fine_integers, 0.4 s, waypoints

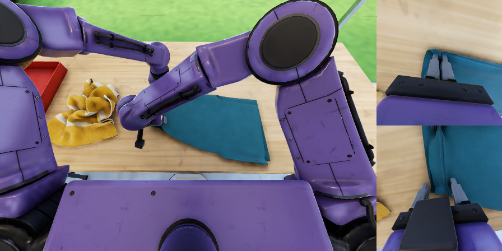R 381 130 30, 37 -7 -92, -2 -100 6, 56. L 523 106 18, 0 0 -100, -2 -100 0, 10. Base. Head 0 64. Camera 111 0 544, 44 0 -90, 0 -100 0
38114,12966,2987,30196,-102,5882,5587,52253,10604,1815,31404,-259,16,981,0,0,0,-5,11199

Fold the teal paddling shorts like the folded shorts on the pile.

38307,12630,2616,30212,30,5891,5061,52275,10667,1409,31415,-248,-44,534,0,0,-3,-2,11182
